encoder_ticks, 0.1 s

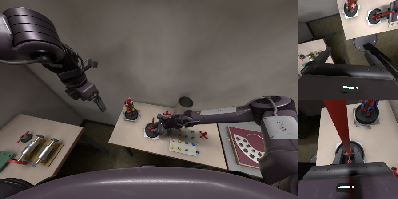R joints 74 41 -125 99 -8 0 -119, 420 -33 66, 14 65 -75, 98 -22 -1, 34. L joints 152 49 -136 124 -75 33 124, 394 241 404, 0 0 -100, -50 -87 0, 110. Torso joints 852. Base. Camera 131 -1 756, 62 -1 -78, -2 -100 0
2885,2515,626,3178,1955,2050,692,34,3779,2608,503,3463,1194,2426,3457,110,852,0,0,2048

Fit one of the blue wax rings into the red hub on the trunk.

2889,2521,626,3183,1953,2051,691,34,3779,2608,503,3464,1194,2426,3457,110,852,0,0,2048
